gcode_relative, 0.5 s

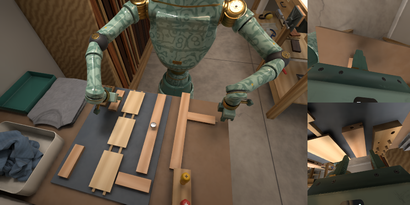R 483 -308 873, -58 0 -82, 1 -100 -1, 62. L 475 298 847, 1 5 -100, 100 1 2, 0. Base. Camera 966 70 1569, -57 -17 -80, -24 97 -3

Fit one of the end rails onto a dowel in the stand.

T1 G91 G1 X9.3 Y0.0 Z-34.7 A-0.4 B-0.4 C0.0 S59.3
